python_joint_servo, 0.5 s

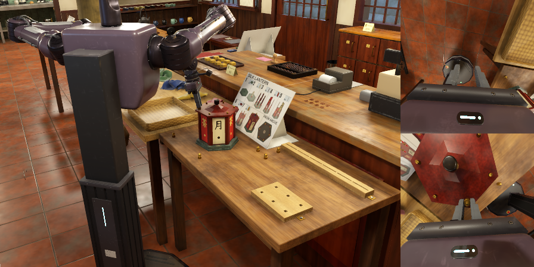R joints 107 20 -127 93 -69 9 -116, 498 -156 209, 2 -20 -98, -99 -11 0, 14. L joints 123 72 -124 114 -84 8 1, 413 350 295, 0 -1 -100, 78 -63 0, 36. Torso joints 833. Base. Camera -1116 -697 826, 86 29 -41, 30 -95 -4
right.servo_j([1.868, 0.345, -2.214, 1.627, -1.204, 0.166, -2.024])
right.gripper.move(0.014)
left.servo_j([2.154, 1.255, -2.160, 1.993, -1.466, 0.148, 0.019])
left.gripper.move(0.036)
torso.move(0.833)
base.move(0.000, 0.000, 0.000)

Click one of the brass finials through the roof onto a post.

right.servo_j([1.863, 0.342, -2.216, 1.622, -1.201, 0.164, -2.026])
right.gripper.move(0.032)
left.servo_j([2.153, 1.254, -2.160, 1.993, -1.466, 0.148, 0.019])
